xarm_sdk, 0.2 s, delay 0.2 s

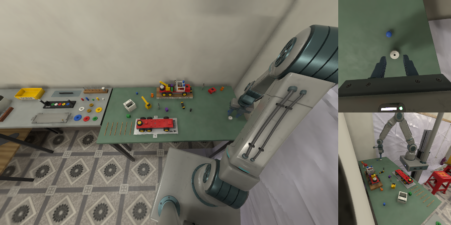R 482 -101 51, 1 0 -100, -5 -100 0, 40. Base. Camera -9 186 675, 52 14 -84, 28 -96 1
arm.set_servo_cartesian([482.3, -101.4, 50.9, -180.0, -0.4, -3.1])
arm.set_gripper_position(310)
base.move(0.0, 0.0, 0.0)

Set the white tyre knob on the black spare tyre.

arm.set_servo_cartesian([482.1, -100.9, 29.1, -179.9, -0.1, -3.4])
